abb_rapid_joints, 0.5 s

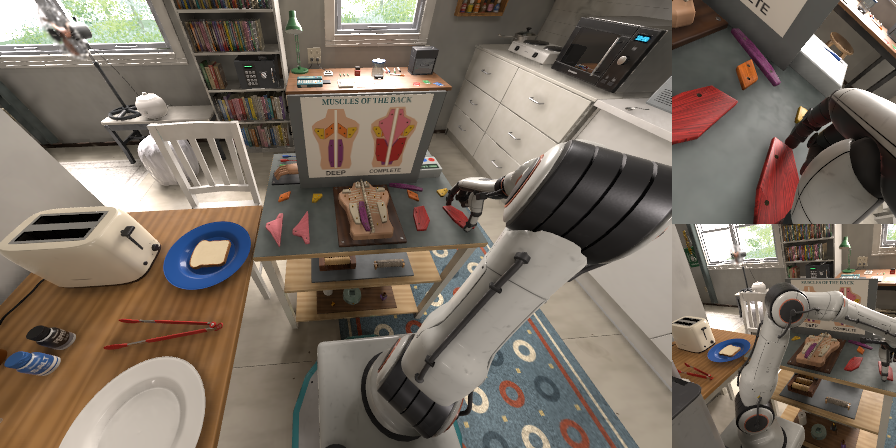R joints 47 19 102 31 50 -93, 549 -349 799, 0 0 -100, 100 8 0, 73, tips 22 2 176, 21 131 177, 9 62 106, -14 57 94, -30 56 84. Torso joints 328. Base. Camera 19 148 1392, 66 -6 -75, -9 -100 0
MoveAbsJ [46.8,18.8,102.4,31.0,49.7,-93.4], vmax, fine, tool0;
g_MoveTo 73.4;
Set_thumb [21.7,1.6,176.4];
Set_index [21.2,130.8,177.5];
Set_middle [8.7,61.8,105.5];
Set_ring [-14.2,57.2,93.8];
Set_little [-29.9,55.9,84.3];
Set_torso [327.6];
Set_base [0.0,0.0,0.0];

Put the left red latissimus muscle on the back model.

MoveAbsJ [46.6,17.9,102.1,29.5,50.7,-92.1], vmax, fine, tool0;
g_MoveTo 58.4;
Set_thumb [21.7,8.8,176.9];
Set_index [22.2,123.7,178.9];
Set_middle [8.7,61.3,97.6];
Set_ring [-14.2,57.1,87.4];
Set_little [-29.3,57.0,78.5];
